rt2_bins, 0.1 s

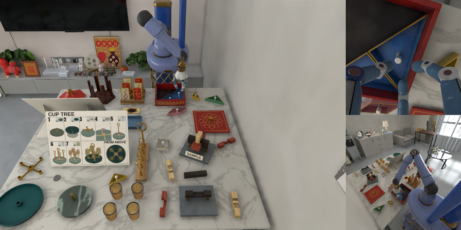R 357 130 86, -2 0 -100, 26 97 -1, 34, tips 0 -27 146, 21 12 146, -20 12 146. Base. Camera 1782 49 1027, -77 1 -64, 1 100 0

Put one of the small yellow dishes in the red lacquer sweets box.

0 129 134 129 128 128 107 187 128 128 128 128 128 128 128 128 128 128 128 128
